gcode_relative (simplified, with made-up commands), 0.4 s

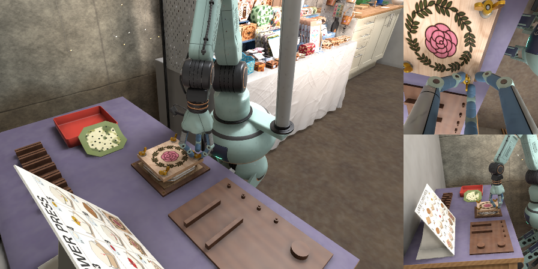R 257 149 66, 1 0 -100, -96 28 -1, 20, tips 0 -19 147, 16 9 146, -15 9 147. Base. Camera 690 650 560, -56 -62 -54, -75 66 1

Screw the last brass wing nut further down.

G91 G1 X-1.8 Y5.0 Z0.2 A0.2 B-0.2 C-34.3 S19.7
M100 (middle) -1.1 -0.9 -0.3
